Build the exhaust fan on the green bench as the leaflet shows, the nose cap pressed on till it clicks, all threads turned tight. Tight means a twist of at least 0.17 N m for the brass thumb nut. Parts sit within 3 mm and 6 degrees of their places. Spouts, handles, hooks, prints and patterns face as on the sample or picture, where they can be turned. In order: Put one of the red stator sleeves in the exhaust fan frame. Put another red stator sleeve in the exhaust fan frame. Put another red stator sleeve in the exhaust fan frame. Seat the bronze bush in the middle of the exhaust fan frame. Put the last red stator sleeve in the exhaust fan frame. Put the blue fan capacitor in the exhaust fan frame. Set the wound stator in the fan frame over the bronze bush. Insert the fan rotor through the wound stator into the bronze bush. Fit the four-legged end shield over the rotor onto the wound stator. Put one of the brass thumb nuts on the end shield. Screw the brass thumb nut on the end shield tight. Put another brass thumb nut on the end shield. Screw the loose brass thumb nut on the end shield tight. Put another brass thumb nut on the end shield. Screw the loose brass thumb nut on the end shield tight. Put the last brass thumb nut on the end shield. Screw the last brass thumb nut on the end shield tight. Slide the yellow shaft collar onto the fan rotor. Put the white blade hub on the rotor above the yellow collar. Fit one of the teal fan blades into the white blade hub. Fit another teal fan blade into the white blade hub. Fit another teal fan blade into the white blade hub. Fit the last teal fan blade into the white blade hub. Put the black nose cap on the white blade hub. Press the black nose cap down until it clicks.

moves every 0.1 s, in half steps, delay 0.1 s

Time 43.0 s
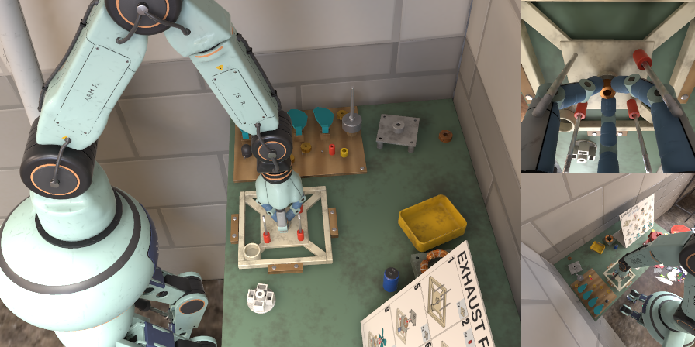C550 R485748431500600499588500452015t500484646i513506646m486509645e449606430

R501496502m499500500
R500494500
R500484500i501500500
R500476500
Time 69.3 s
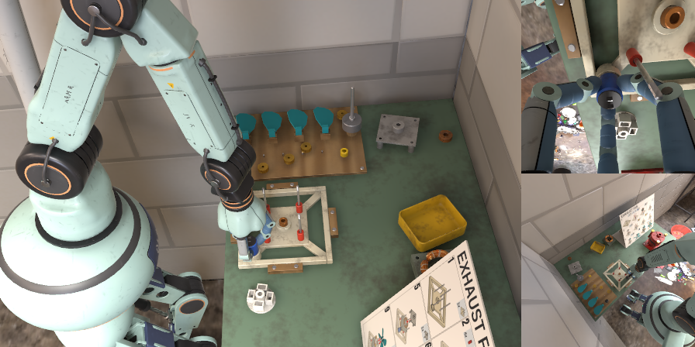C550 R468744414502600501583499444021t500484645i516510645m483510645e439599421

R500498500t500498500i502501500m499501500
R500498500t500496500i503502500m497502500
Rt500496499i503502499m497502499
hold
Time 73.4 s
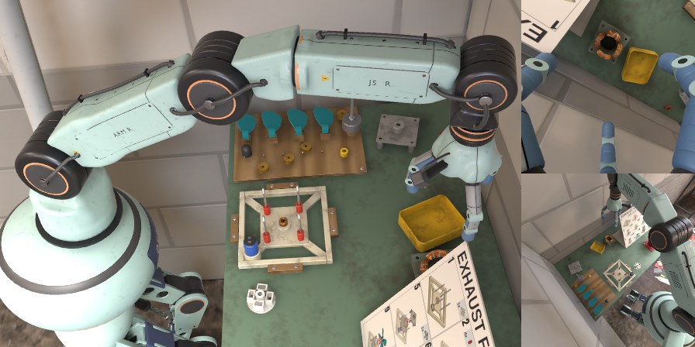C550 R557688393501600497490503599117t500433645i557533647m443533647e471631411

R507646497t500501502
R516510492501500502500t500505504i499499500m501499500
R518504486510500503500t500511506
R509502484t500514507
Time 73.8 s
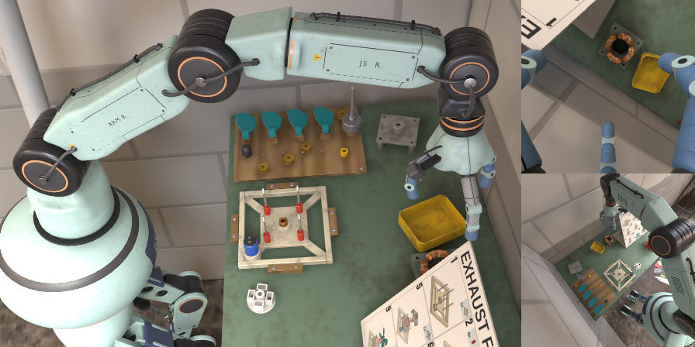C550 R558690394504598481492519598118t500430645i557533647m443533646e470628416

hold
Rt500501500
Rt500496498i501501500m499501500
R499502513
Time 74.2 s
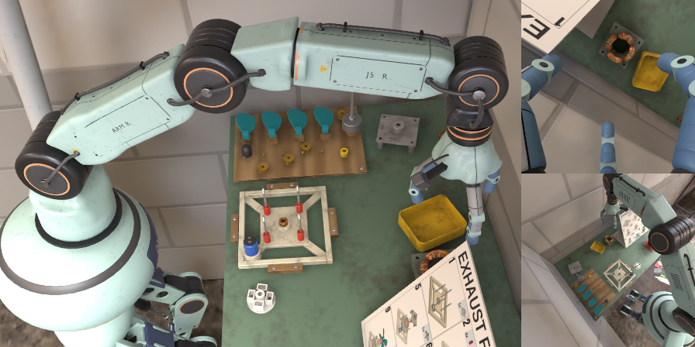C550 R558691393503599490491511599113t500437648i556533647m443533646e470629413

R496508534
R493512543503510501500
R493516537502526499500
R492524524504534499500
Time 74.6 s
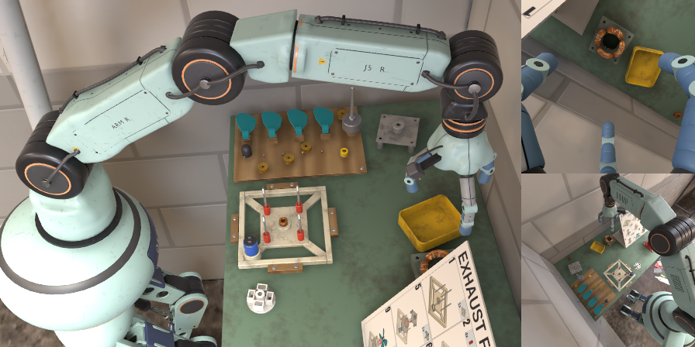C550 R557694400502600491500509600116t500434646i557533647m443533647e469627417

R491528516504536500500
R492532514504536500500
R492532512504536499500
R492532507504536499500
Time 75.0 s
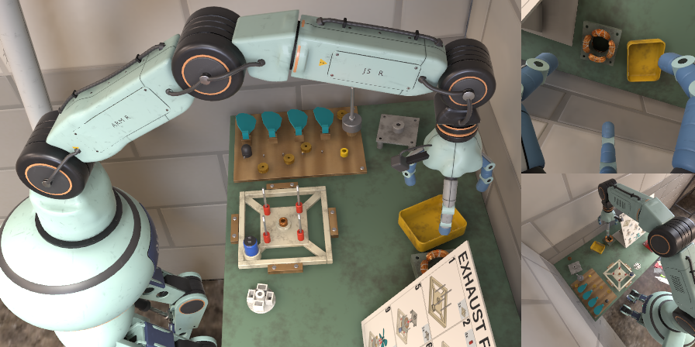C550 R555701403501600493527506596116t500434646i557533647m443533647e469626418

R495530504504536500500
R496528501503536501500
R498528501502538499500
R498526501504536499500
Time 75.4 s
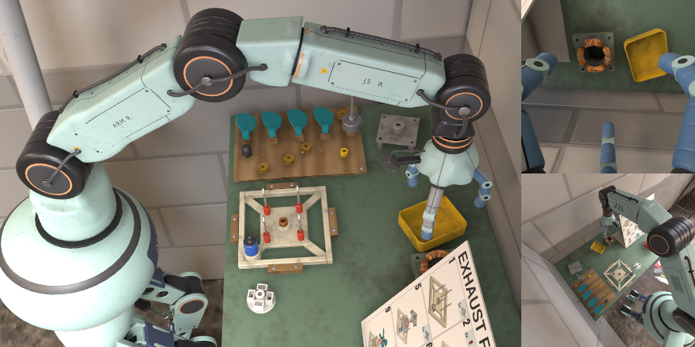C550 R554707404499600495553505585116t500434646i557533647m443533647e470628417

R497526499504536500500
R499528496504536500500
R500528496504536499500
R499526496502536499500
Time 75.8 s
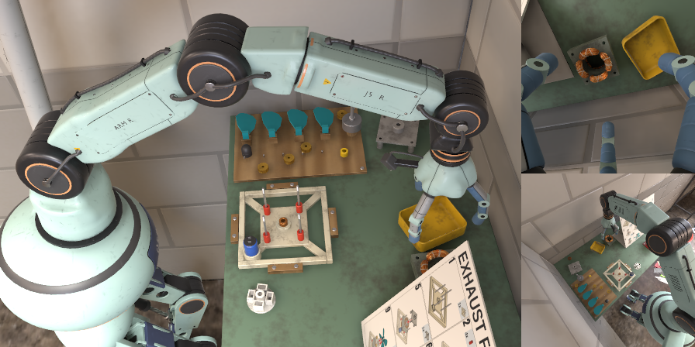C550 R554713404499600498574502567116t500434646i557533647m443533647e471629416

R499528496502536499500
R500528496504536499500
R500528494504536499500
R502528493504536500500
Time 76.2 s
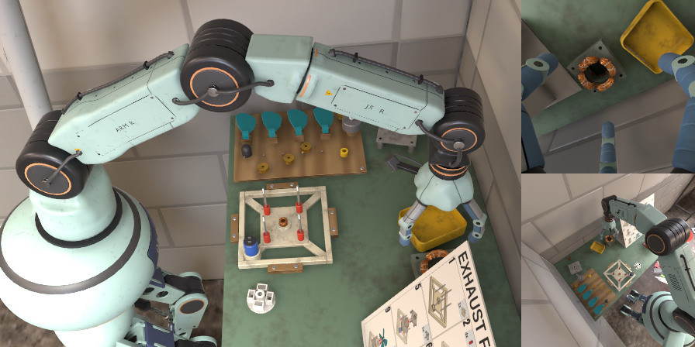C550 R554719403499600501590501544116t500434646i557533647m443533647e472631415

R502528493504536500500
R503532486502534499500
R504534481502534499500
R506534476502526499500
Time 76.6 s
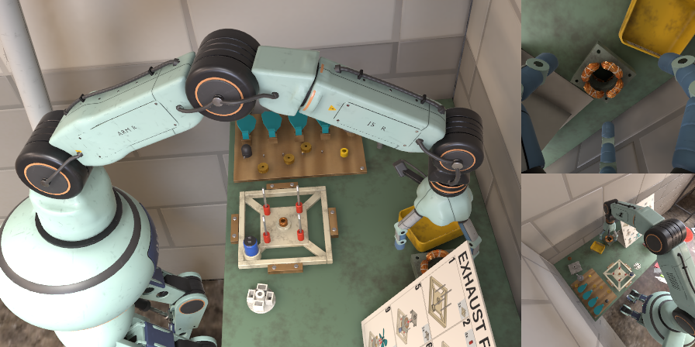C550 R555726400499600503598500518116t500434646i557533647m443533647e474635413

R507532474502516499500
R505522481502508499500
R503510492
hold
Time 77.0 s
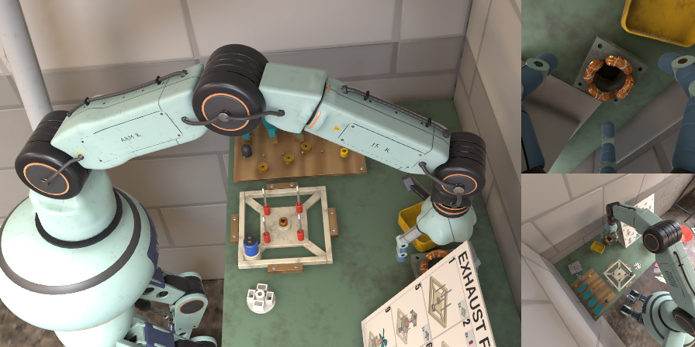C550 R556731396500600504599500510116t500434646i557533647m443533647e475638410

R500500500
hold
R501508497498500501500
R505522492494498500500
R507534491494498500500
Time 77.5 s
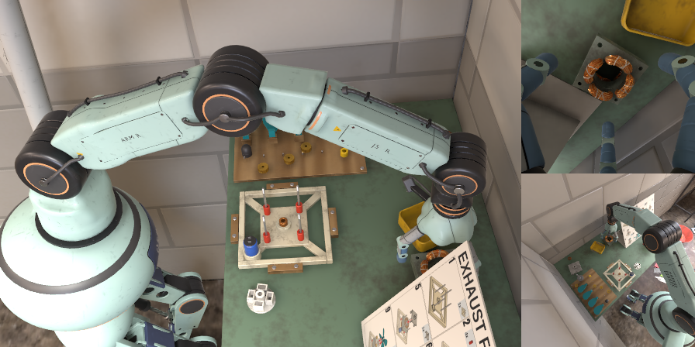C550 R556732396500600503599500511116t500434646i557533647m443533647e476640410

R507540495496500500500
R503540497
R500542500
R500538500
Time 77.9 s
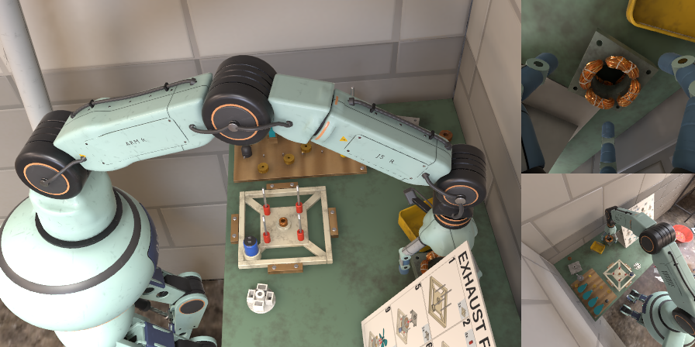C550 R557740394500600500599500511116t500434646i557533647m443533647e478645410

R500532500
R500522500
hold
hold
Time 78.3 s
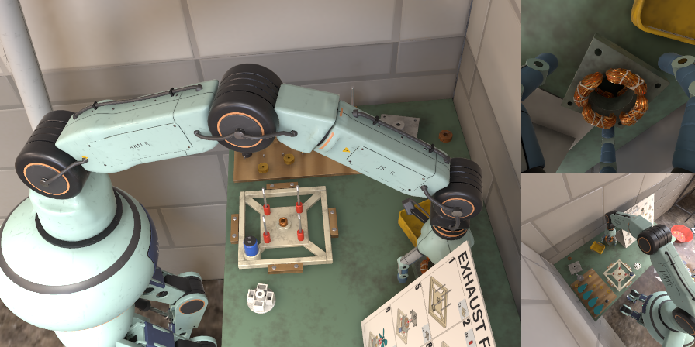C550 R557746394500600500599500511116t500434646i557533647m443533647e479647410

R500500500
hold
hold
R501500502
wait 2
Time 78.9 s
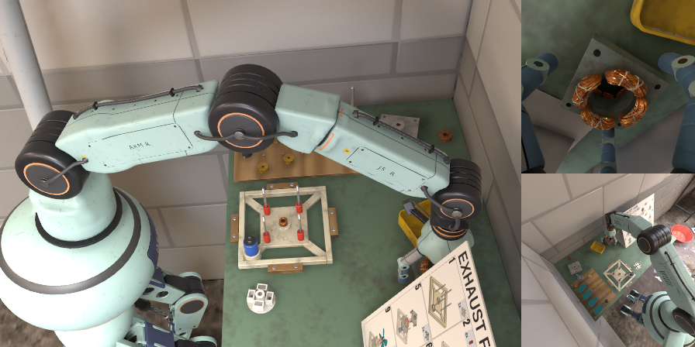C550 R557746395500600500599500511116t500434646i557533647m443533647e479647410

Rt500502500m501499500
Rt500506500i496498500m504497500
hold
Ri496498500m505497500
Ri496497500m505498500
Ri496497500m505498500
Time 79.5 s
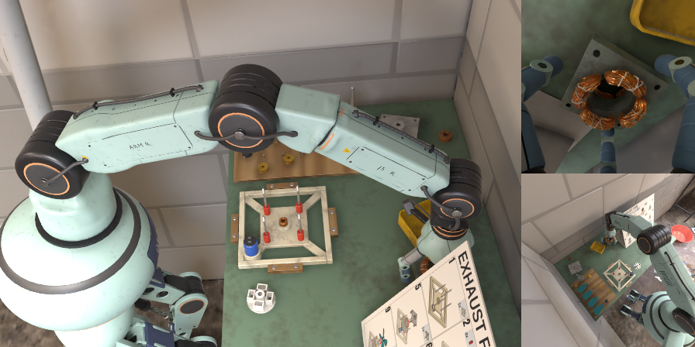C550 R557746395500600500599500511106t500440646i553531647m447530646e479647410

Rt500496500m501500500
Ri496498500
Ri496498500
Ri496498500
Rt500509500i493496500m508495500
Rt500523499i477487497m526485498
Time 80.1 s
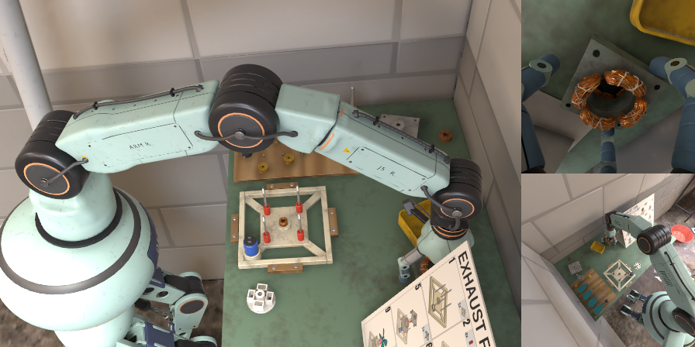C550 R557746395500600500599500511105t500436646i549528647m448530646e479648410

Rt500537496i460477489m543476490
Rt500538491i451472481m551472482
Ri450475480m551474481
Rm550475481
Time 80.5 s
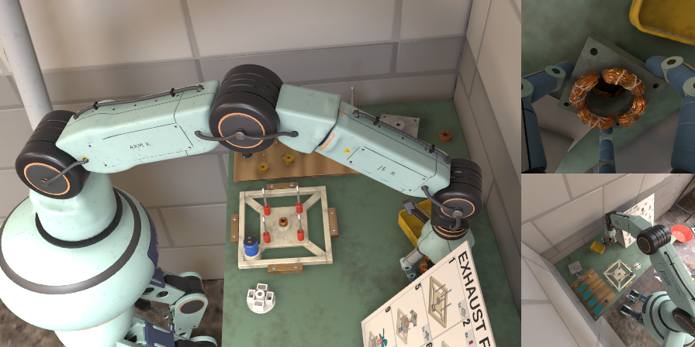C550 R557747395500600500599500511088t500453646i548524646m451525647e479648410

Rt500529492
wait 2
R500478500
R498454501
R487426505
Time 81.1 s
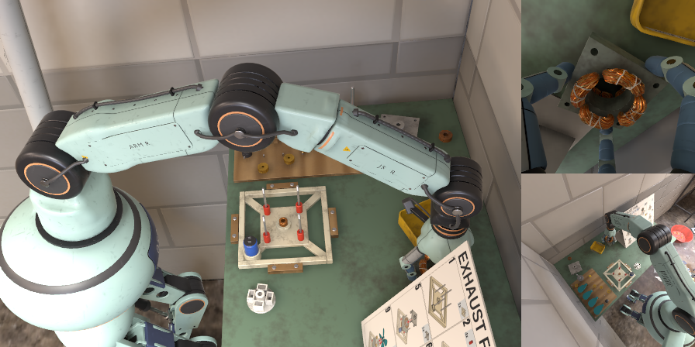C550 R557743395500600500599500511088t500453646i548524646m451525647e478645410

R467410515i450477480m550476481
R443418529500502500500
R423440539
R412452543500502500500
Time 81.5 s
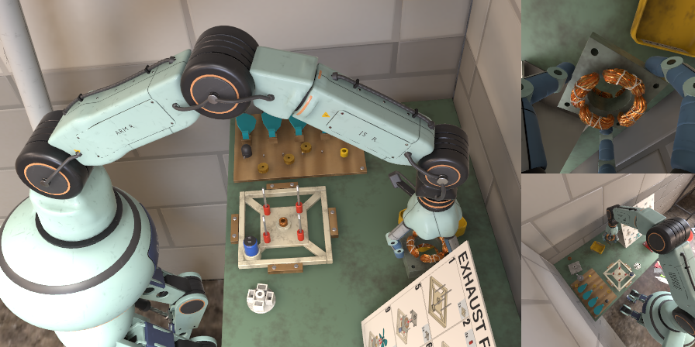C550 R546728400500600500599500510088t500453646i548524646m451525647e469626414

R409454542500504500500
R409456542
R412460543501504502500
R408462544501504502500
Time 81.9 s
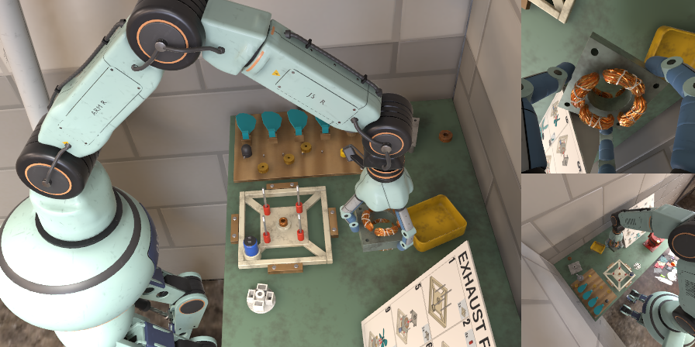C550 R526720409501600500600499507088t500453646i548524646m451525647e453609420

R410466544501504502500i449477480m551477481
R408476544501504502500
R406486545501504502500
R404496546
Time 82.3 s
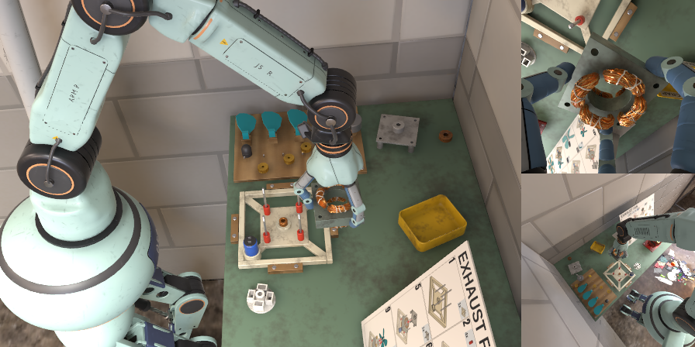C550 R506715419501600500600499504088t500453646i548524646m451525647e437598425

R406504545501502502500
R412512543501504502500
R420518537
R446526525
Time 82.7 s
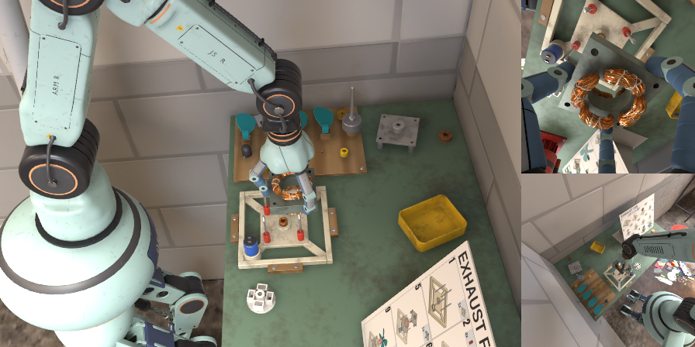C550 R487719428500600500600500502088t500453646i548524646m451525647e426593428

R475530512i449478480m552478481
R495520504
hold
hold
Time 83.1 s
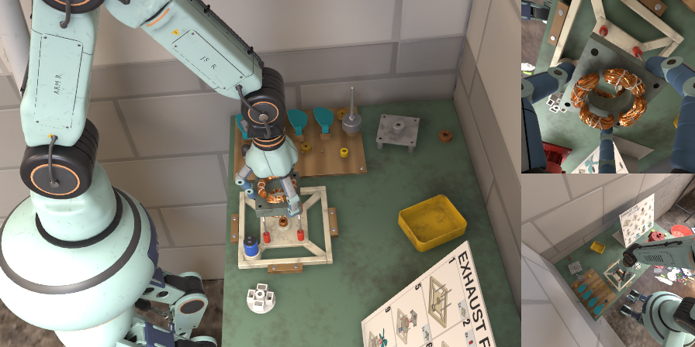C550 R484724430500600500600500502088t500453646i548524646m451525647e428594428

hold
hold
hold
R500498500i448479480
R501502502499502498500
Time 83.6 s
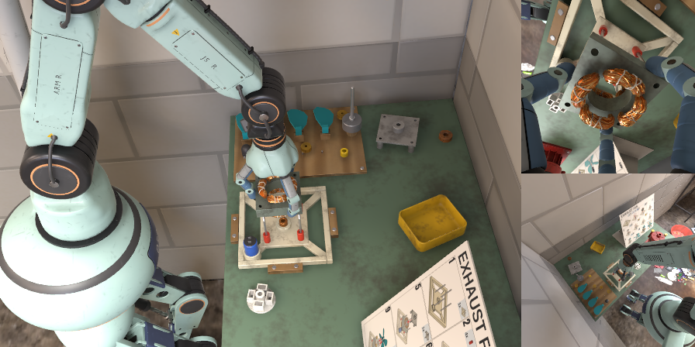C550 R484724430500600500600500502088t500453646i548524646m451525647e428594428

R501504502497502499500
R501504504497502499500
R503504503
R500502500
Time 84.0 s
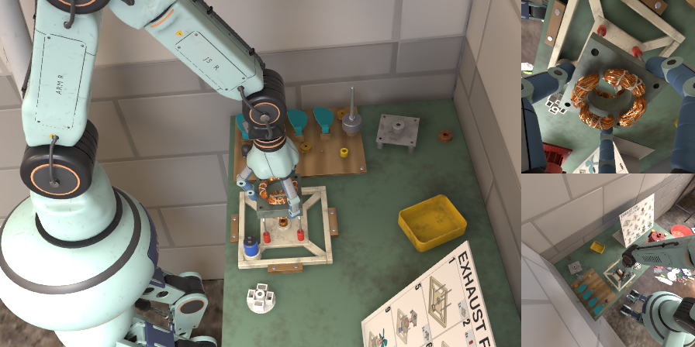C550 R484726431501600499600499501088t500454646i548525646m451525647e430595429

R500502500
R500502500
R500502500
R498502501
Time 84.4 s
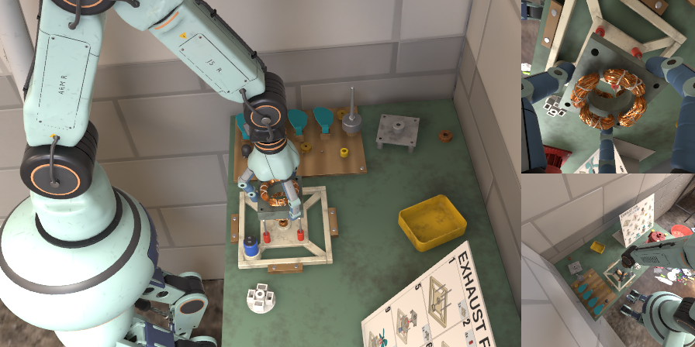C550 R484728431501600499600499501088t500454646i548524646m451525647e432595429

R498500501
hold
Rt500527493i447479479
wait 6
R499512498
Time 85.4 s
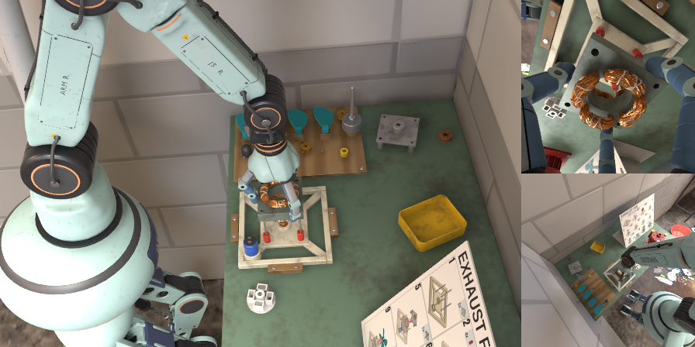C550 R484729431501600499600499501088t500454646i548525646m451525647e432595429

R499530498
R498544501i446479479m553478480
R498546501
R500540500
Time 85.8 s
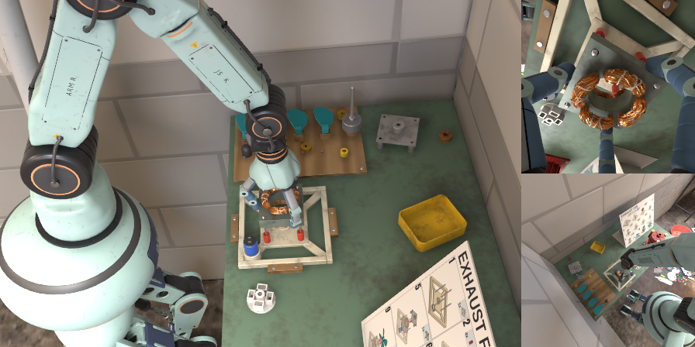C550 R484737431500600499600500501088t500454646i548525646m451525647e440600429

R500528500
R500512500
hold
hold
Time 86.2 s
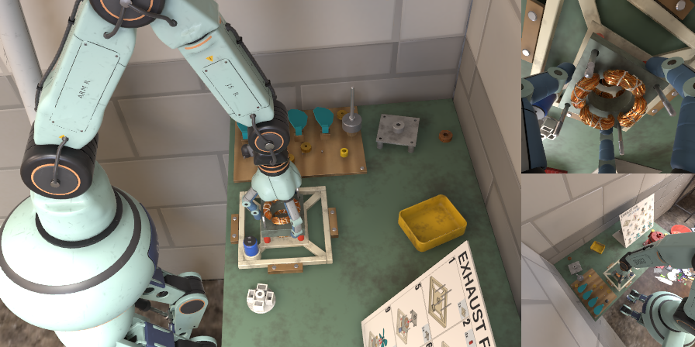C550 R484742431500600499600500501088t500454646i548525646m451525647e444602430

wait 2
R500500500t500513498i471487495m529487495
Rt500501500i500500501m500500501
R498498501t500498500i502501500m498501500
R498496501t500496500i503502500m497502500
Rt500488500i506504500m495504500
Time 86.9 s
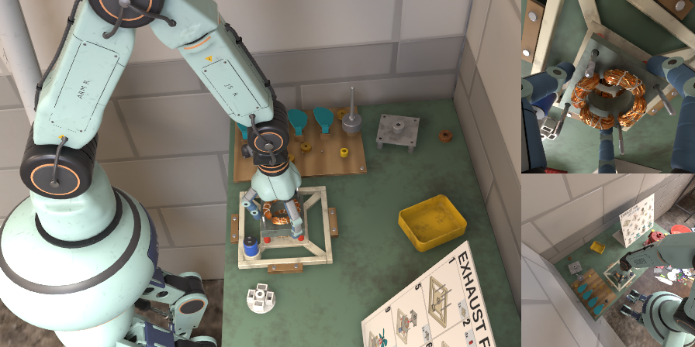C550 R484742431501600499600499501093t500452646i550526647m448527647e443602430

Rt500488500i505505500m495505500
Rt500492500i502503500m497504500
Rt500498500i498501499m502501499
R500498500m505499499
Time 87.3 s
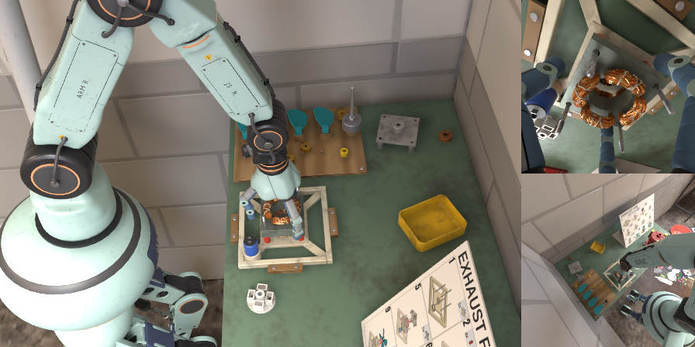C550 R484742431501600499600499501108t500440646i554530647m444531647e443602430

R500484500m505498500
R499468498i499500500
R499456498
R500454500
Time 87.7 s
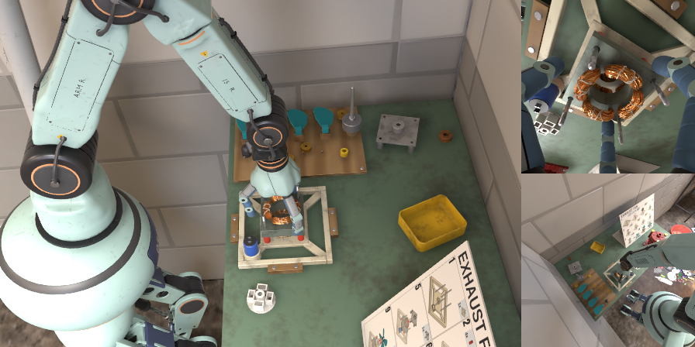C550 R484737430501600499600499501103t500441646i552530646m449529647e438598429

R500470500
hold
hold
hold
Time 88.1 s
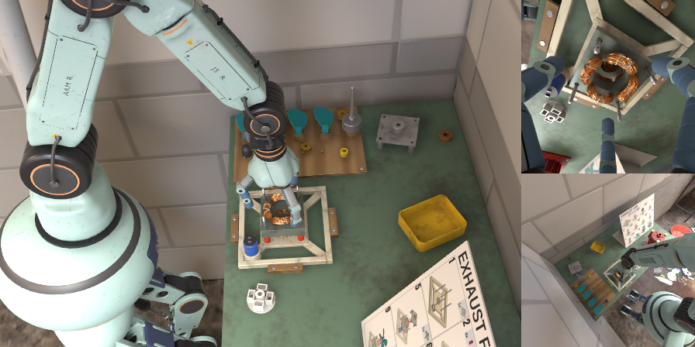C550 R484732430501600499600499501102t500441646i551530646m449529647e435597429

R501478504t500505500i494497500m505498500
R505456509t500511500i489494500m510495500
R517446528i489494500m510495500
R530450549500498500500t500508500i489494500m510494500
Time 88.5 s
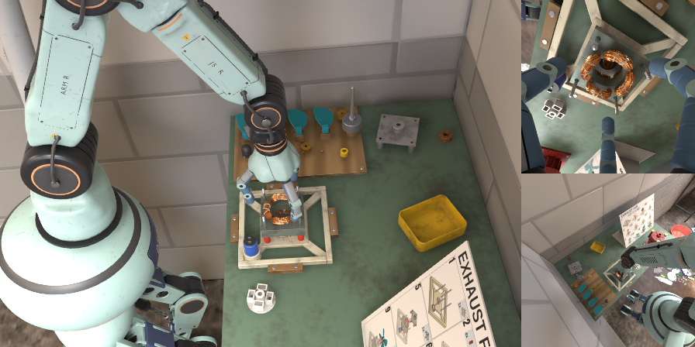C550 R485726432501600499600499501088t500448646i545526646m455526647e430594429

R542458563501496502500t500505500i490494500m510494500
R546466568t500508500i490494500m510494500
R545470571500496500500t500511500i490494500m511494500
R545472571t500512500i490494500m511494500
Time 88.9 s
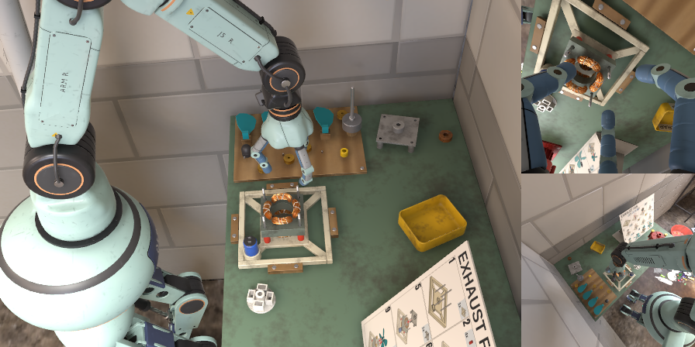C550 R494717446500600498600500503065t500456646i533519646m466520647e431595433

R545474571502496499500t500512500i490494500m511493500
R545474571502496499500t500512500i490494500m511493500
R546476570500496500500t500512500i490494500m510494499
R547478572500494500500t500512500i496497500m505497499
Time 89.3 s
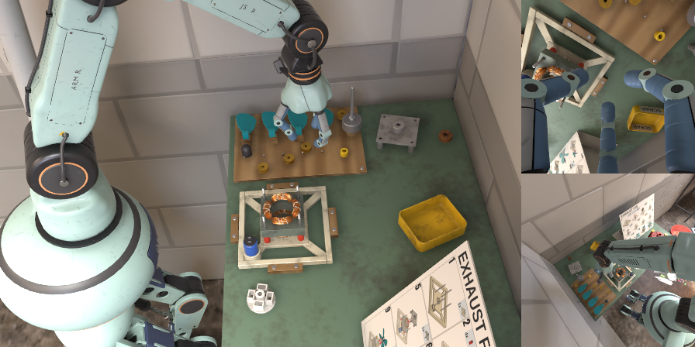C550 R504711461500600498600500506037t500471647i522513647m478512647e437599439

R545484573t500505500i496498500m504498500
R547486572502496499500t500502500i499500500m501500500
R548488574502496499500t500505498i491495497m509495497
R548492574502496499500t500501500i499499500m501499500
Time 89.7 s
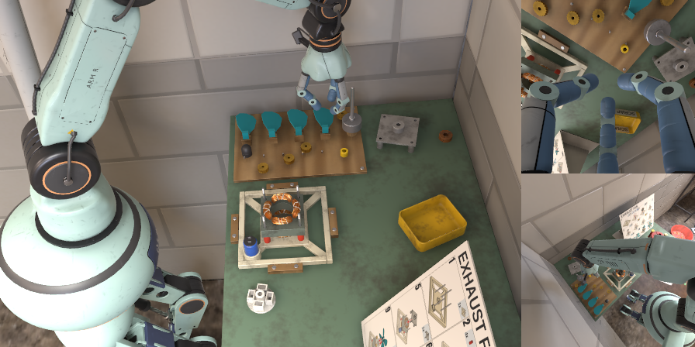C550 R514707477500600498600500509025t500479647i517510647m483510647e445606446

R548498574500496500500t500506497i492495496m508495496
R544506569500496500500t500499501i503501501m497502501
R529522547m497502501
R516532526
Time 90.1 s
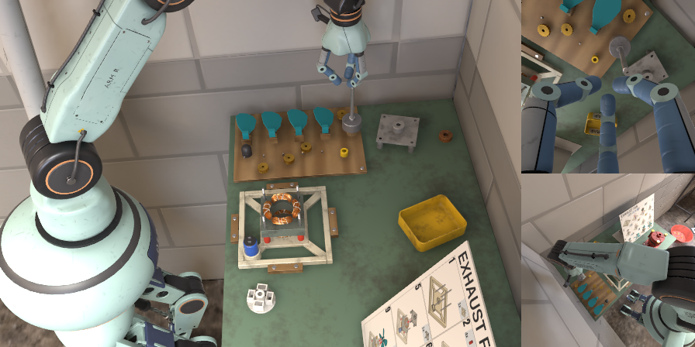C550 R524708492500600498599501512015t500483645i513507645m488507645e453615454

R507522508
R501508502
hold
R500500500
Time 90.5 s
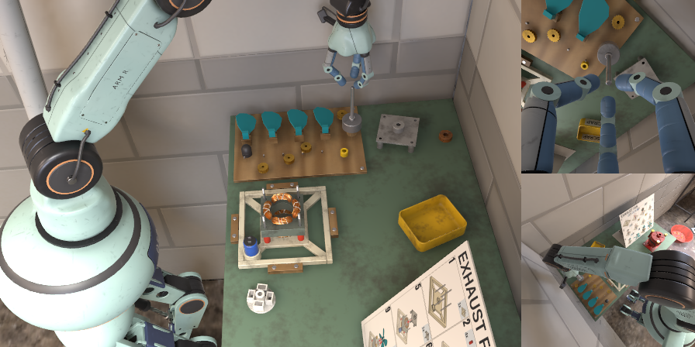C550 R525712494500600498599500512022t500481646i516509646m484509646e454617455

hold
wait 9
R500502500
R502518499503500501500
R503534497
